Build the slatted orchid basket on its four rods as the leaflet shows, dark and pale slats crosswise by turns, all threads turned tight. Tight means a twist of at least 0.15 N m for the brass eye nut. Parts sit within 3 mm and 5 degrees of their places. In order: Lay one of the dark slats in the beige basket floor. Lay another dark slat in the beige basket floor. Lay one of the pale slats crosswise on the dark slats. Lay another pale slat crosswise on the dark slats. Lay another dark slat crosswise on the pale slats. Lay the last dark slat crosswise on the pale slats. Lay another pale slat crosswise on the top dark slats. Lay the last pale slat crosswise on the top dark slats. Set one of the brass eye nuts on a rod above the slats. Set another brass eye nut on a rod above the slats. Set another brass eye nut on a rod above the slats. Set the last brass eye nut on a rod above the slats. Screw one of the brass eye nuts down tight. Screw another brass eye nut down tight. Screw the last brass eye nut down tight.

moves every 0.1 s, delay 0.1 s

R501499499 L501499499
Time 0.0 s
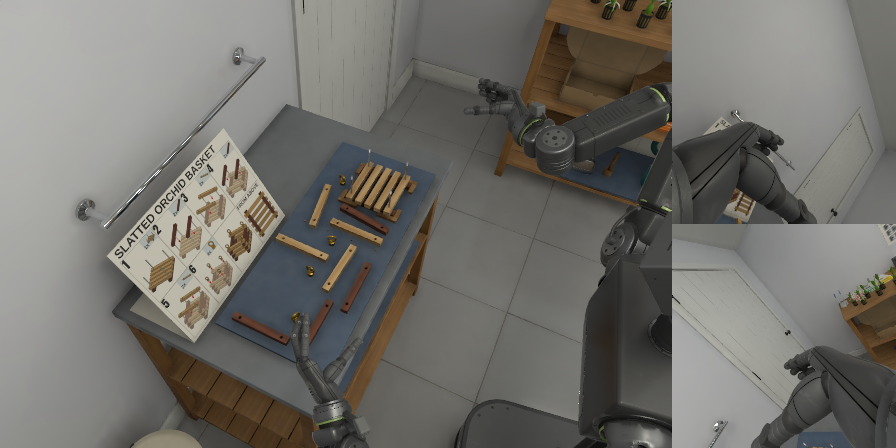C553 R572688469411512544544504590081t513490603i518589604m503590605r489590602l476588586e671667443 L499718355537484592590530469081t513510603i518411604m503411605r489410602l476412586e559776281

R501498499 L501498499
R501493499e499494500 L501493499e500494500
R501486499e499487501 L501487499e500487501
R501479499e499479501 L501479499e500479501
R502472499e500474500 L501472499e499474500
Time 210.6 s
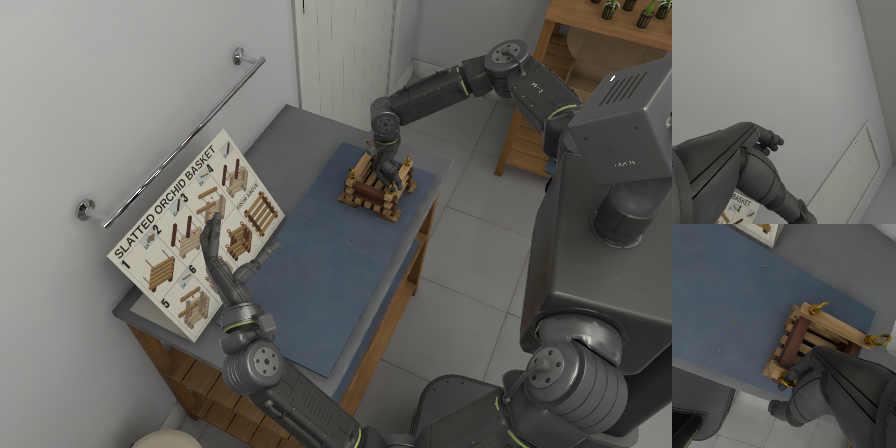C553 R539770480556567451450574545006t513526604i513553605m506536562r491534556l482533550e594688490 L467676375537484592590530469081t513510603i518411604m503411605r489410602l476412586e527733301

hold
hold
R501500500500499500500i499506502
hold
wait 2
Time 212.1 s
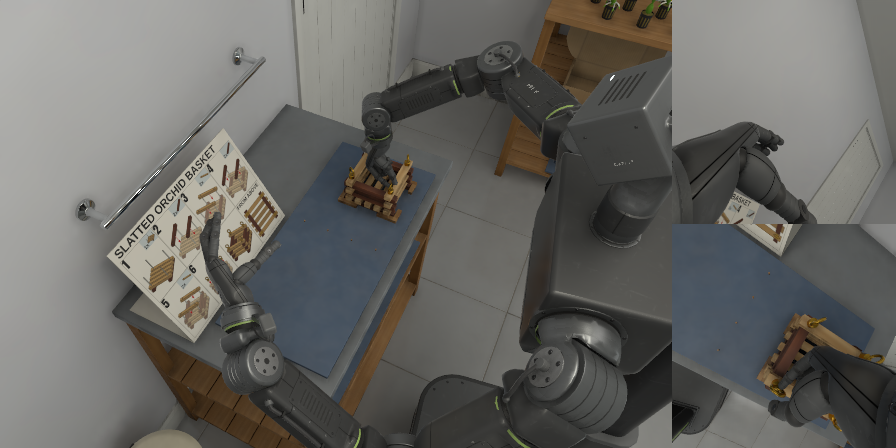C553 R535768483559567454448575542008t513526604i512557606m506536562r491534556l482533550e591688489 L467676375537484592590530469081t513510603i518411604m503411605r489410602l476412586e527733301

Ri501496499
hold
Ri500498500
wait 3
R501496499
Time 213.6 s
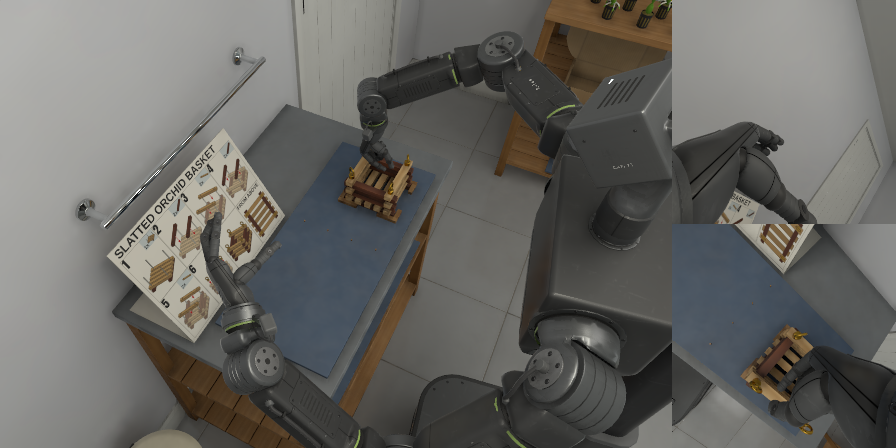C553 R532760492564573477433568530006t513526604i513553605m506536562r491534556l482533550e589682489 L467676375537484592590530469081t513510603i518411604m503411605r489410602l476412586e527734301

R490499532508466510500
R491499532507466510500
R492499532506466511500
R492499532505466511500
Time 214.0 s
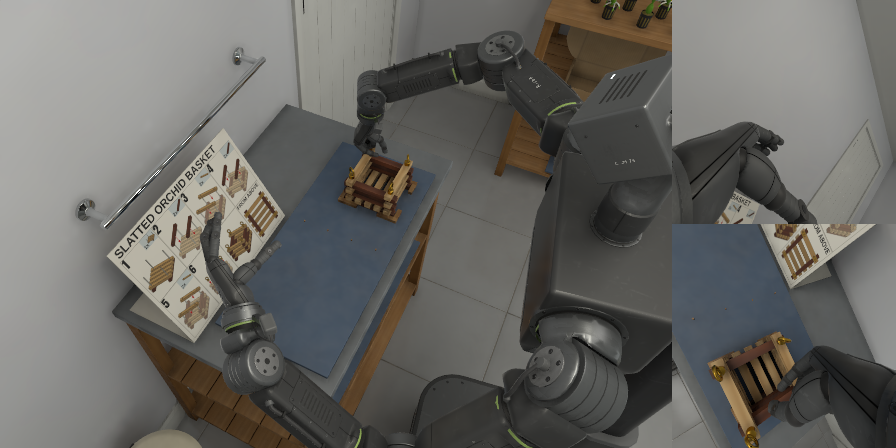C553 R529760503560580504420559509006t513526604i513553605m506536562r491534556l482533550e589682489 L467676375537484592590530469081t513510603i518411604m503411605r489410602l476412586e528733301

R492499532504466512500
R493499532503467512500
R493499530502469511500
R496504522501477508500
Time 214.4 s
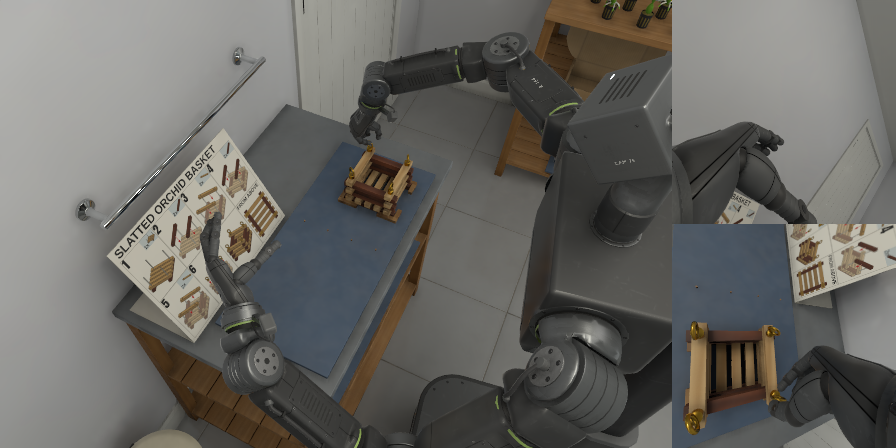C553 R525760515543586527415548479006t513526604i513553605m506536562r491534556l482533550e592683490 L467676375537484592590530469081t513510603i518411604m503411605r489410602l476412586e528733301

R498509513501486505500
R499509505
hold
hold
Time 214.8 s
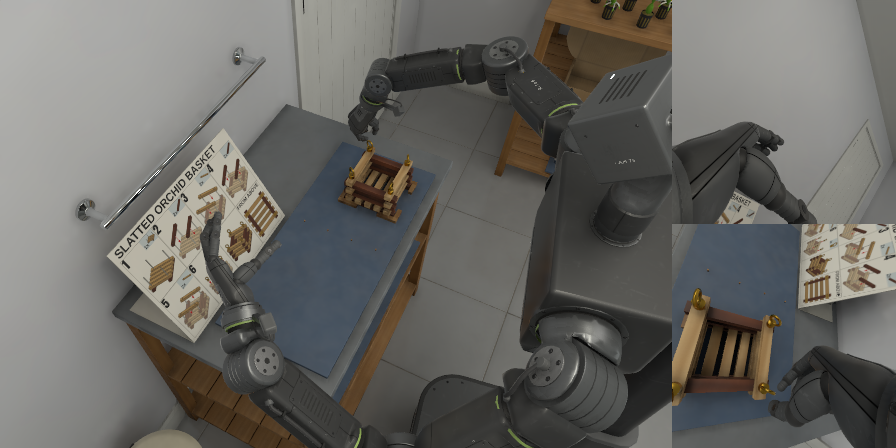C553 R524763520532588534417544465006t513526604i513553605m506536562r491534556l482533550e592686490 L467676376537484592590530469081t513510603i518411604m503411605r489410602l476412586e528733301

hold
hold
R501506499500499501500
R502513500
R501518500
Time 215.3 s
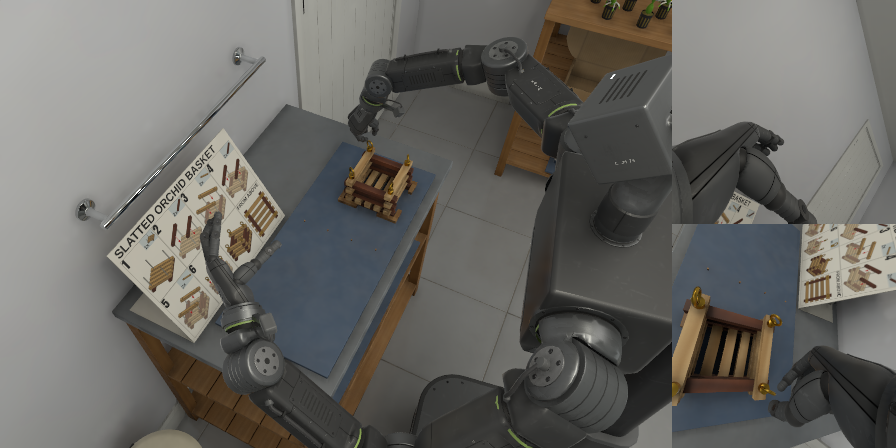C553 R524764520532588534417543465006t513526604i513553605m506536562r491534556l482533550e592687489 L467676375537484592590530469081t513510603i518411604m503411605r489410602l476412586e528733301

R501517500500503501500
R500513500497521503500
R500509502495542506500
R500504503493557508500
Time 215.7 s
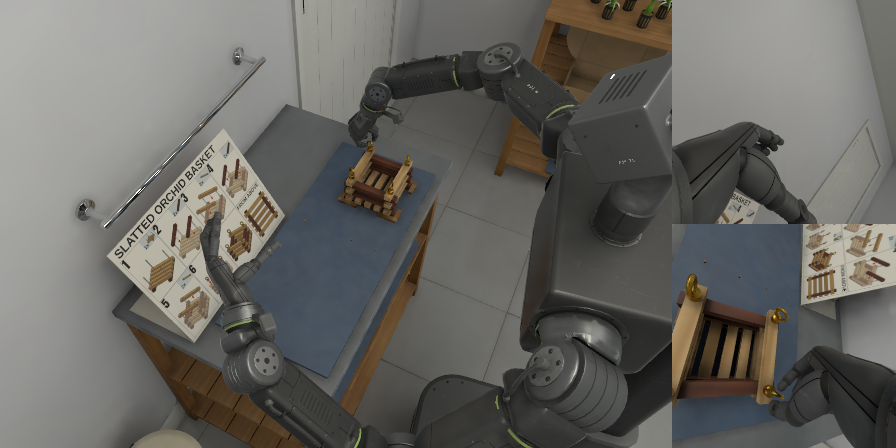C553 R524770520533589532415542469006t513526604i513553605m506536562r491534556l482533550e590689489 L467676376537484592590530469081t513510603i518411604m503411605r489410602l476412586e528733301

R501501503493564509500e503496501
R502499503493566509500
R503498503493566509500
R503498503493567509500t501503499i500496499r500500499
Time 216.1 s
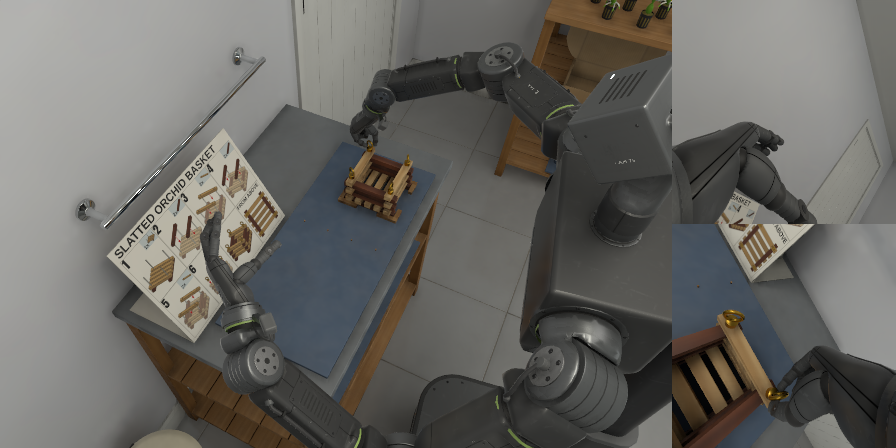C553 R524771520534594495413533536007t512525604i513553605m506536562r491534556l482533550e592688489 L467676376537484592590530469081t513510603i518411604m503411605r489410602l476412586e528733301

R504498503493566509500t501504499i500495499m500500498r500500498l501501498
R504499502494560509500e502497501
R504497501495549507500m500500497r500500497
R502489500497527504500t501504499l500500498
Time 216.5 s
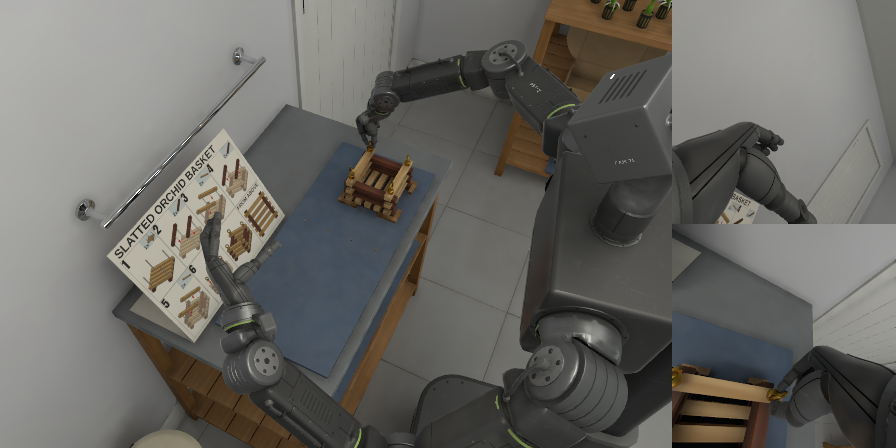C553 R524771521514595472450531580005t512527604i513552605m506536561r491534554l482533548e594688490 L467676376537484592590530469081t513510603i518411604m503411605r489410602l476412586e528733301

R501480499500503500500i501497499m500500498
R498478497503472496500t501503500r500501498
R497481496506448493500t500501500m500501499r500501499
R497489495508433491500t500497501i499504501m499500504r500500504l500499504
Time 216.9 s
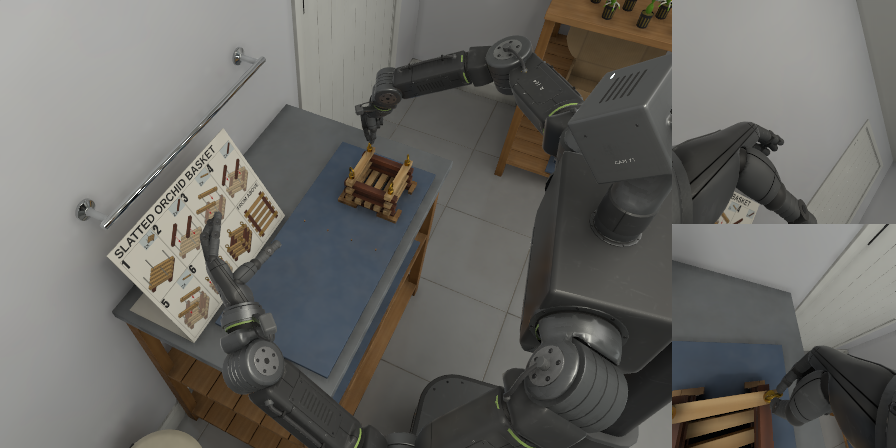C553 R524766521508595469460532586000t513530603i514549604m506536559r491534552l482533547e595685490 L467676376537484592590530469081t513510603i518411604m503411605r489410602l476412586e528733301

R498494495509427490500i499504501e492500499
R498498494509425490500t500497501m500499503r500499503e490501498
R499499494509425490500m500500501r500500501e489503498
R500499494508424490500e489504497
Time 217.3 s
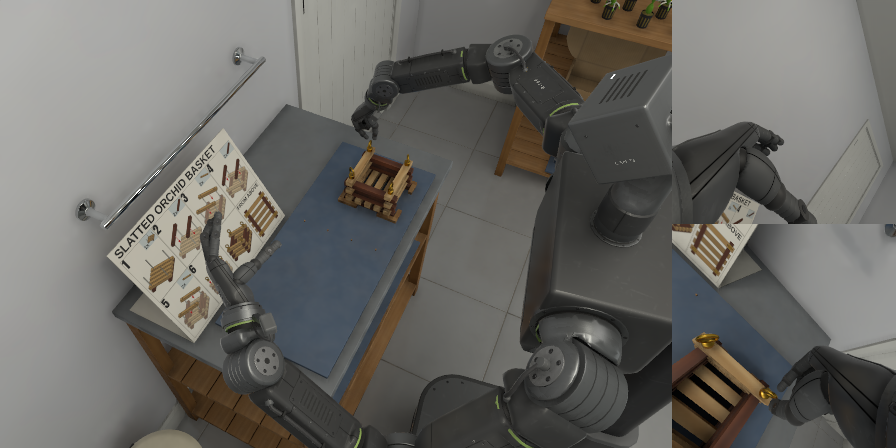C553 R524764520534594496413533536004t513527604i513552605m505536562r491534555l482532550e594685490 L467676376537484592590530469081t513510603i518411604m503411605r489410602l476412586e527733301

R502500494508424490500e490504497
R503499494509424490500
R504500494509424490500
R505500495509425490500
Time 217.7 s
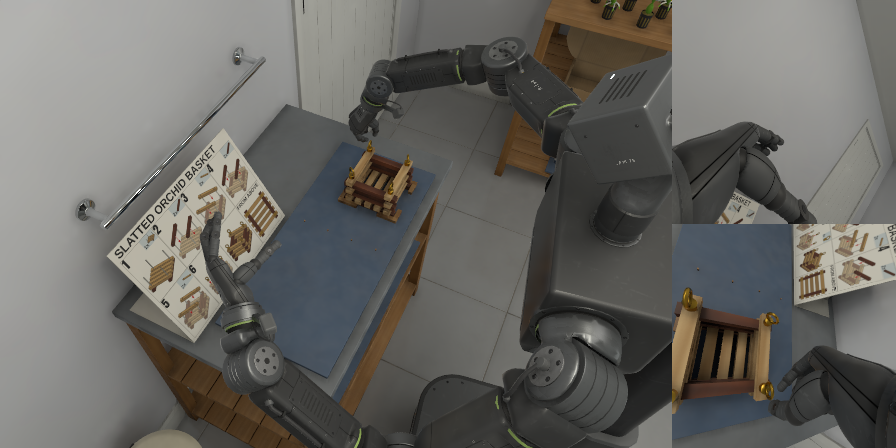C553 R524764520531588536419544462005t513526605i513552605m505536562r492534555l482532550e592686490 L467676376537484592590530469081t513510603i518411604m503411605r489410602l476412586e528733301

R505500496508425490500
R505500497508425490500e495500499
R506500499509425489500e498497499
R506499500509425490500e499496500
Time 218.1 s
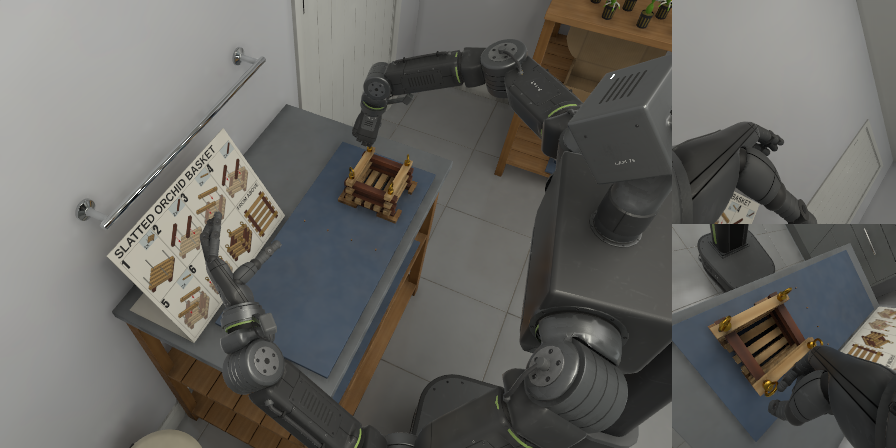C553 R524764520498582558480556420005t513526605i513552605m505536562r492534555l482532550e592687489 L467676376537484592590530469081t513510603i518411604m503411605r489410602l476412586e528733301

R506499501509427490500
R505501501507439491500
R503505501505454493500
R502513500503473496500
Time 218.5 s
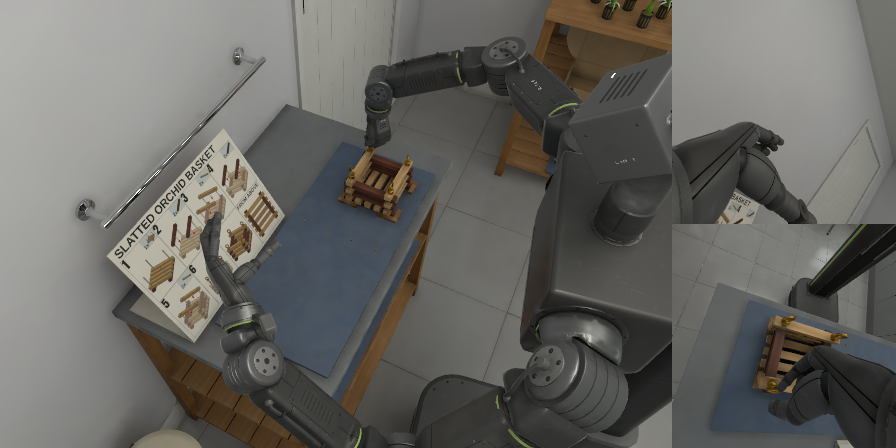C553 R525764520461578548549562439005t513526605i513552605m505536562r492534555l482532550e592686490 L467676375537484592590530469081t513510603i518411604m503411605r489410602l476412586e528733301

R501519499501491499500
R499518497498520503500
R498512497495547506500
R497505496493565509500e492504497
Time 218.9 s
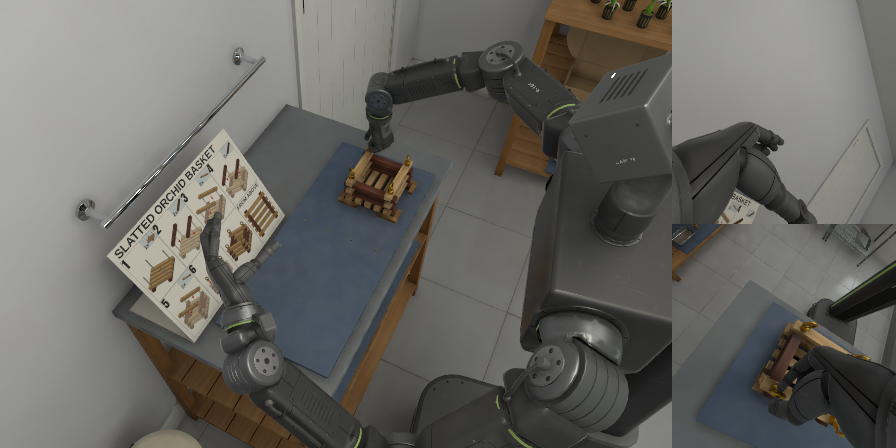C553 R525770520455579542560562449005t513526605i513552605m505536562r492534555l482532550e591688489 L467676376537484592590530469081t513510603i518411604m503411605r489410602l476412586e528733301

R495501497492573510500e493502497
R494501499491575510500e494501497
R494500500491576511500i499503501e496502499
R494500502491576511500t501502499i499504501e498501499
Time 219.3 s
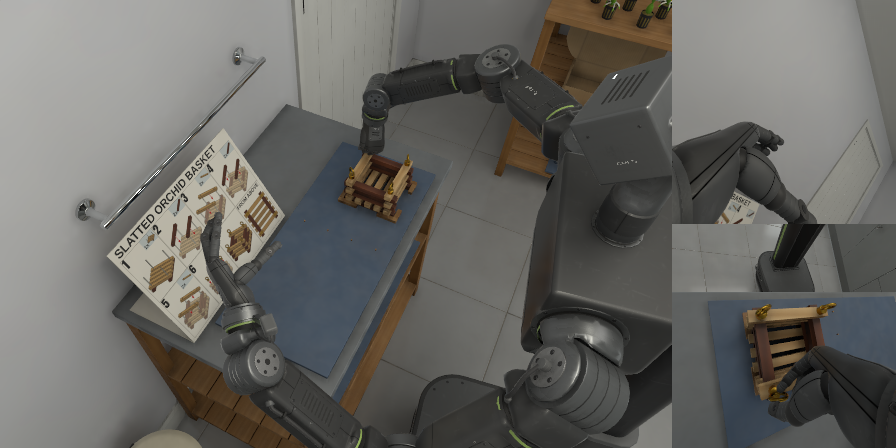C553 R525771519488580558500559419006t512525605i514550605m505536562r492534555l482532550e589689488 L467676375537484592590530469081t513510603i518411604m503411605r489410602l476412586e528733301

R495499503492576511500i498504501
R496499504491576511500t501503499i498505501
R498499505492576511500
R499499505492576511500t502503500i499503501e504496502
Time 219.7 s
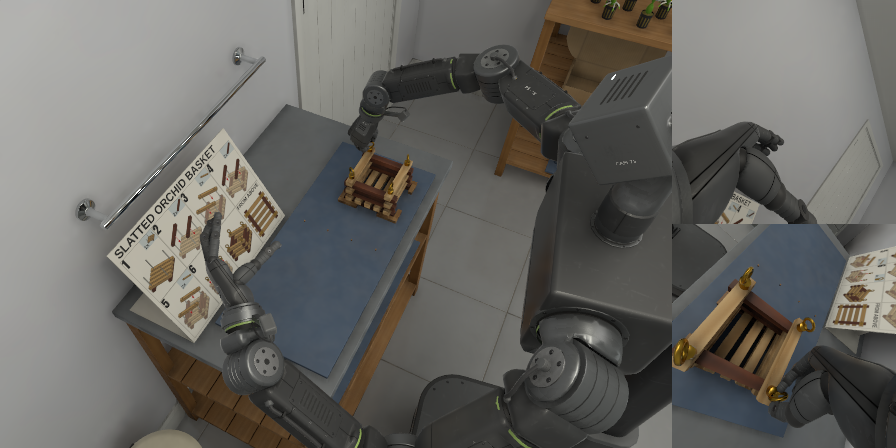C553 R524771520525586544430547446007t512525604i513552605m505536562r492534555l482532550e589689488 L467676375537484592590530469081t513510603i518411604m503411605r489410602l476412586e527733301

R500498504492575511500e505494502
R501498504492575511500i499499500e504494502
R501498503491575511500i500497500e503496502
R502498503492575511500t503503499i500496499
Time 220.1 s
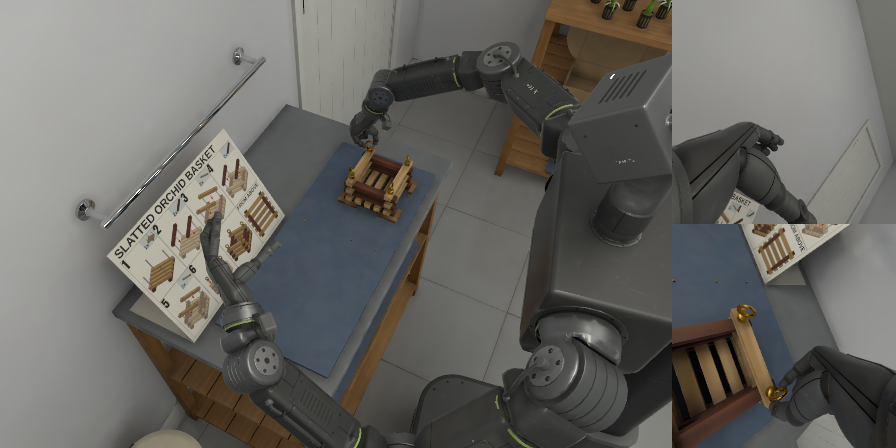C553 R524771521537593506408535517008t512526605i512557606m505536562r492534555l482532550e591688489 L467676376537484592590530469081t513510603i518411604m503411605r489410602l476412586e528733301

R503498503492574511500
R503498502493567510500
R503498501494556508500i500496499
R503498500496537505500i500496499
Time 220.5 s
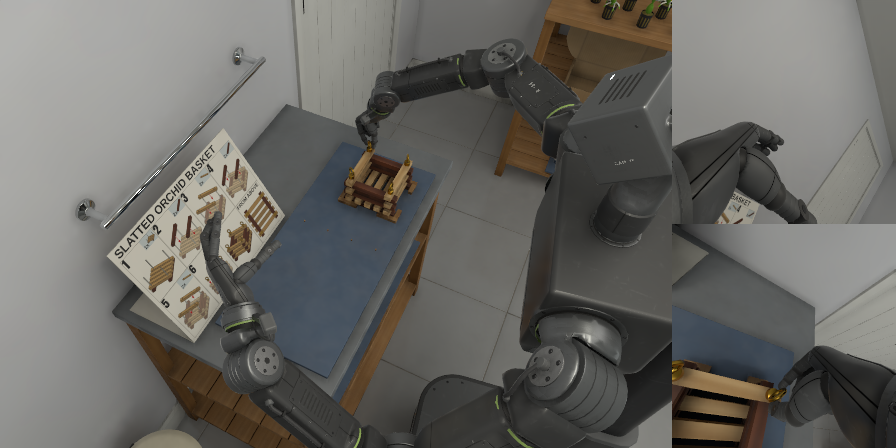C553 R524771521512595471453531582008t512525604i512555606m505536562r492534555l482532550e593687490 L467676376537484592590530469081t513510603i518411604m503411605r489410602l476412586e527733301

Rt503504500i501495499
R500498499500507501500t503505500
hold
R500498498i500496498
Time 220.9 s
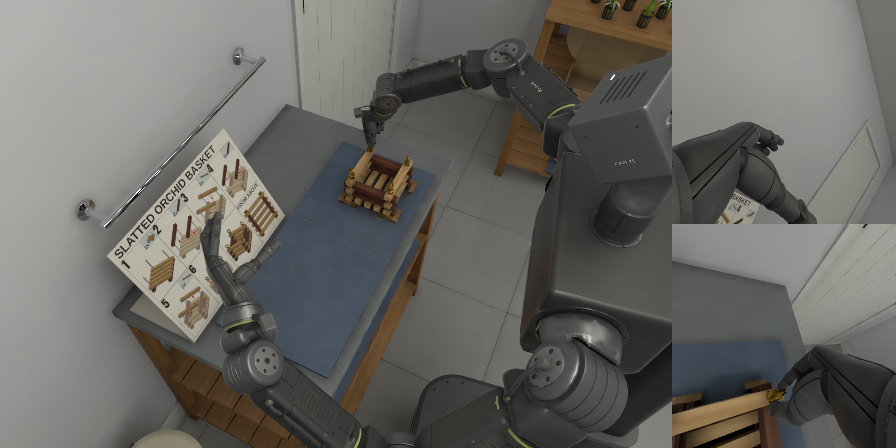C553 R524771521502594467473532591007t513525605i513553606m505536562r492534555l482532550e594687490 L467676376537484592590530469081t513510603i518411604m503411605r489410602l476412586e527733301

Rt502505499i500497499
hold
hold
Rt501503499i499499500
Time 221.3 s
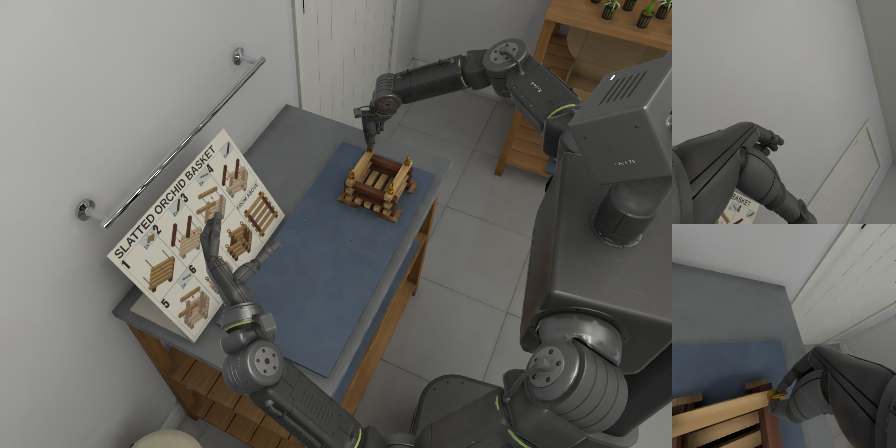C553 R524771521501594467473532591004t513527605i513550605m505536562r492534555l482532550e594687490 L467676375537484592590530469081t513510603i518411604m503411605r489410602l476412586e527733301

Ri499500500
R500494499500497500500t501503499
R500484499501492499500i499501500e502492501
R499478498502477497500t501502499e500489502
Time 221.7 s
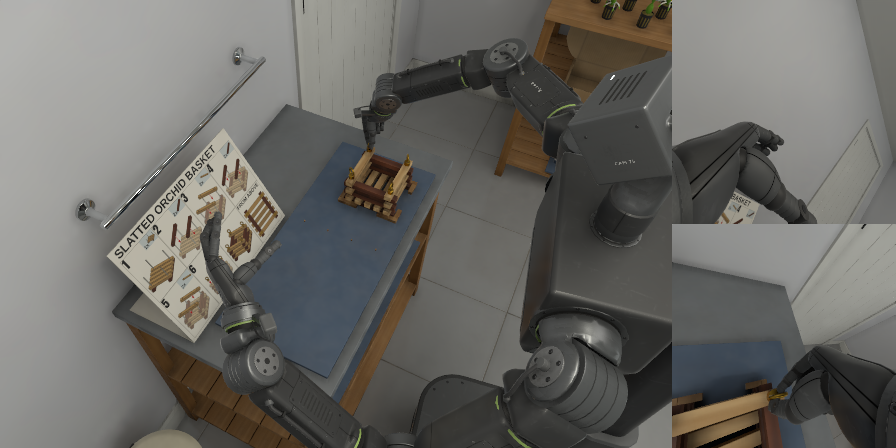C553 R524770521502594467472532590003t513528605i513551605m505536562r492534555l482532550e594686490 L467676376537484592590530469081t513510603i518411604m503411605r489410602l476412586e527733301

R497479497505456494500
R497486496507439491500t500499499i500501500
R497492495508429490500t499497500
R498496494509426490500t499497501
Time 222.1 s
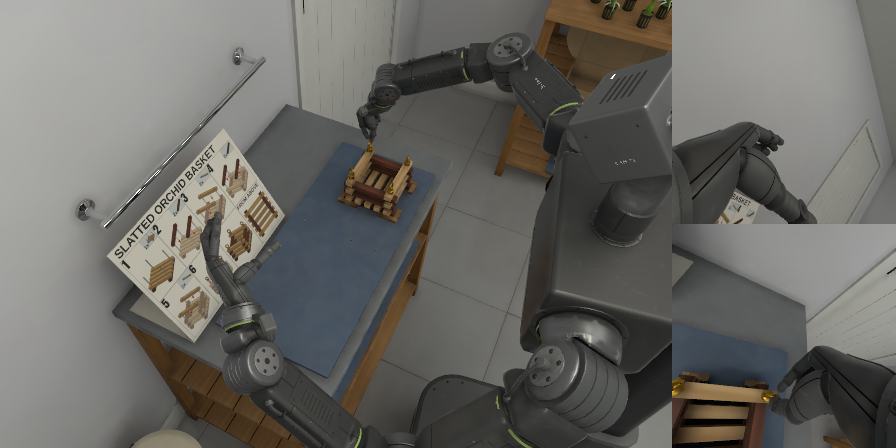C553 R524765521519595476440531574002t514529604i513551605m505536562r492534555l482532550e595684490 L467676375537484592590530469081t513510603i518411604m503411605r489410602l476412586e528733301

R499498494509425490500t499498501
R500499494509425490500e491503497
R501500493509424490500e491502497
R502500494509424490500e492501497
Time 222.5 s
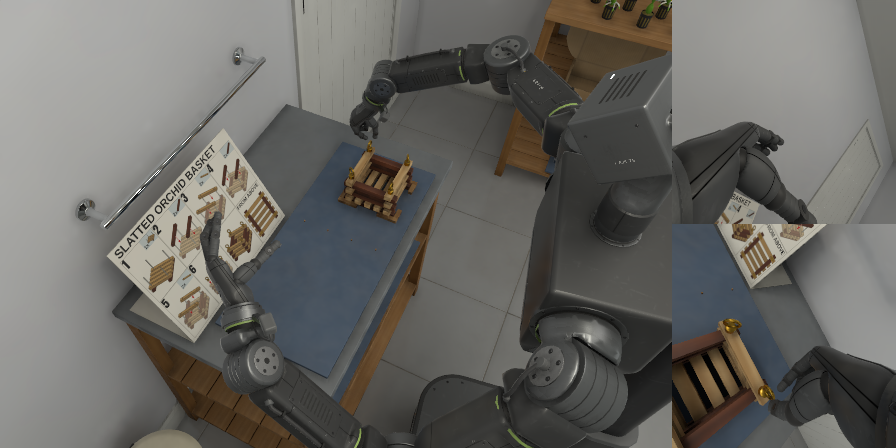C553 R524764520537592511407536508005t513526604i513552605m505536562r492534555l482532550e593685490 L467676376537484592590530469081t513510603i518411604m503411605r489410602l476412586e528733301

R503500494508424490500
R504500495508425490500
R505500496508425490500
R506500497509425490500
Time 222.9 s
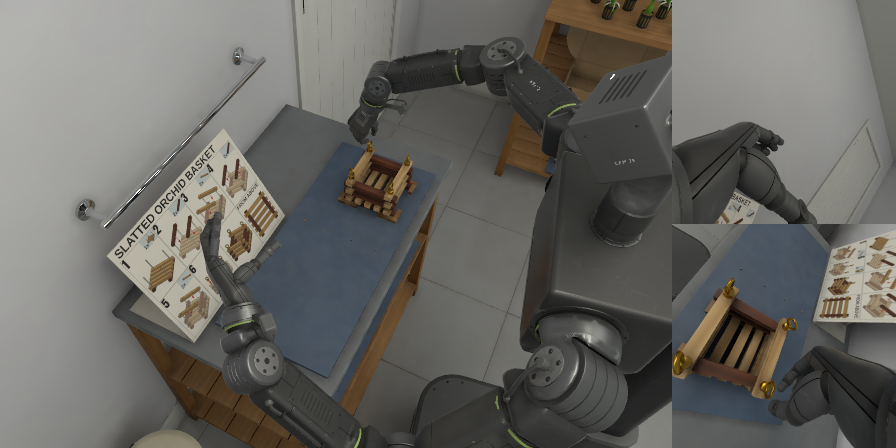C553 R524764520521586547436548440005t513526604i513552605m505536562r492534555l482532550e591686489 L467676376537484592590530469081t513510603i518411604m503411605r489410602l476412586e528733301

R506500498509425490500e498498499
R506499499509425489500
R506499501509425489500
R505500501508432490500
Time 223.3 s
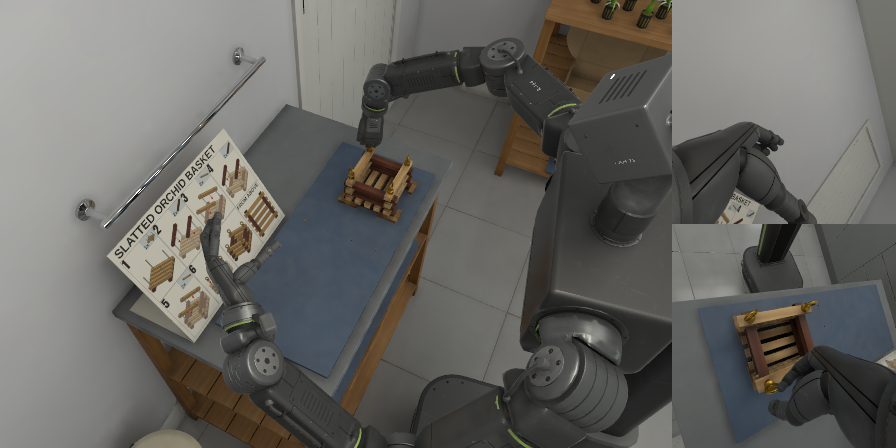C553 R524764520477579557517560422005t513526604i513552605m505536562r492534555l482532550e591686489 L467676375537484592590530469081t513510603i518411604m503411605r489410602l476412586e528733301

R504502501506446493500
R503508500504464495500
R501517499
R500520498500505501500e487508497
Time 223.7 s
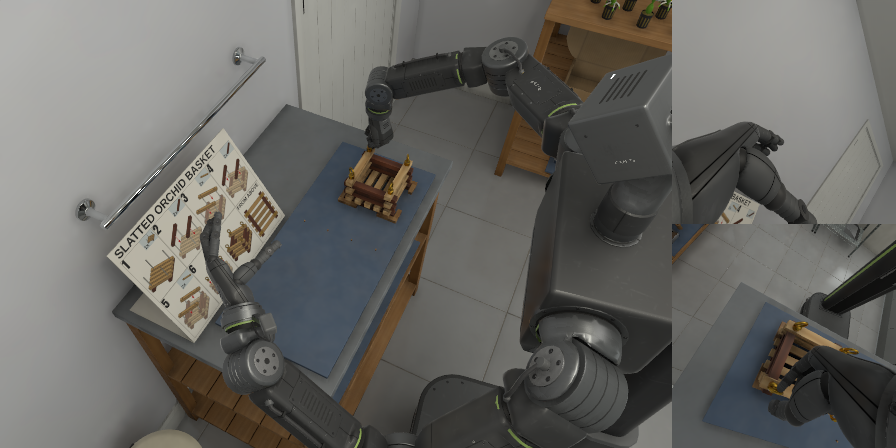C553 R525766520454579541561561450005t513526604i513552605m505536562r492534555l482532550e592687489 L467676375537484592590530469081t513510603i518411604m503411605r489410602l476412586e528733301

R498516497497534505500
R497508497494557508500
R496502497492570509500
R495501498491574510500i499503501
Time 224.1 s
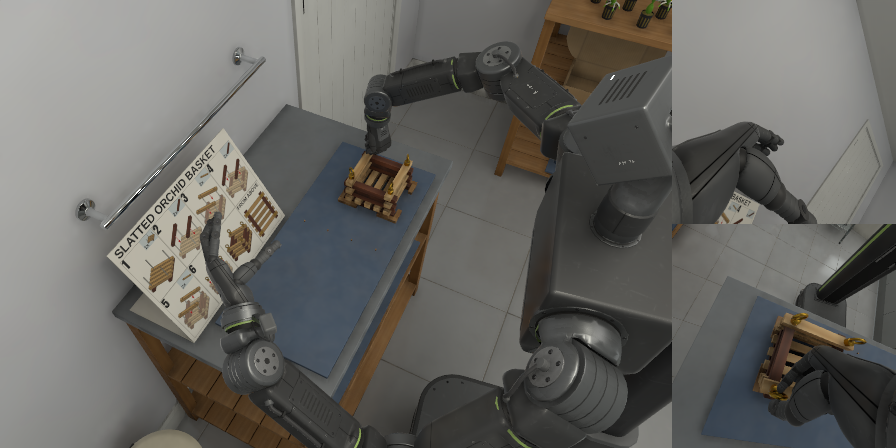C553 R525771520468579553535562430005t513526604i514550604m505536562r492534555l482532550e589689488 L467676375537484592590530469081t513510603i518411604m503411605r489410602l476412586e527733301

R494500499491575511500e496501498
R494500500491576511500e497500499
R494500502491576511500i498505502e498499499
R495500503491576511500t500501500e500499500
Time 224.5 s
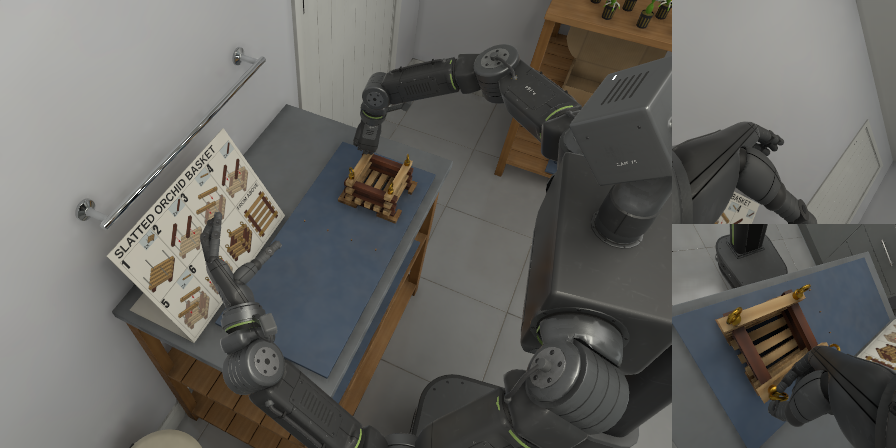C553 R524771519508583555462554425005t512525605i513550605m505536562r492534555l482532550e588689488 L467676375537484592590530469081t513510603i518411604m503411605r489410602l476412586e527733301

R497500505492576511500i499505501
R498499505492576511500i499504500
R499497504492575511500t501503500
R501497504492575511500t503503500i500499500e505495502
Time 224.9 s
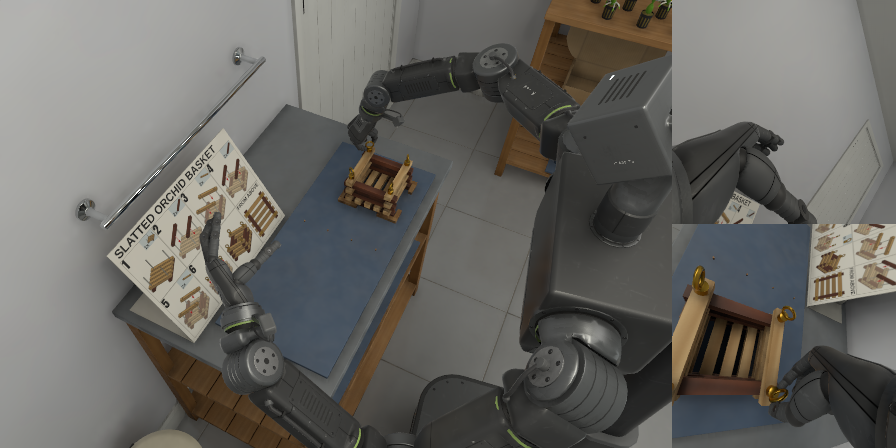C553 R524771520534589531414543470009t511524605i512556606m505536562r492534555l482532550e589689488 L467676376537484592590530469081t513510603i518411604m503411605r489410602l476412586e527733301

R502497503492575511500t503504499e505493502
R502498503492575511500t504504499i500497499
R503498503492575511500i500496499
R503498502492571511500t504504499i500495499
